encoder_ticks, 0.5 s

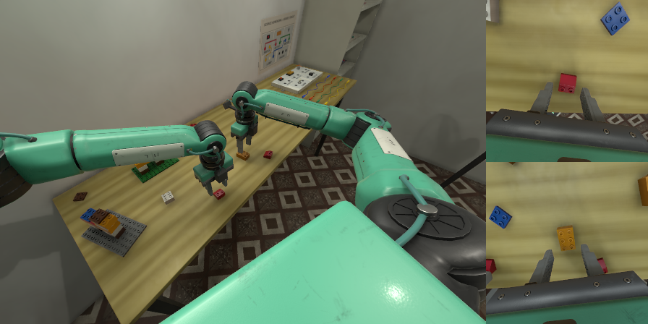R joints 65 54 -63 103 -103 99 20, 577 -322 66, 0 0 -100, 42 -91 0, 48. L joints 95 -3 -103 93 -86 77 104, 465 -148 49, -1 1 -100, 17 -99 -1, 48. Torso joints 518. Base. Camera 123 -43 548, 58 -35 -74, -51 -86 0
2786,2665,1334,3225,877,3175,2273,48,3124,2019,872,3101,1073,2919,3230,48,518,0,0,2048

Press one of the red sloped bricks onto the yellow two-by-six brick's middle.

2786,2665,1334,3225,877,3175,2273,48,3098,2012,849,3090,1049,2898,3231,10,518,0,0,2048
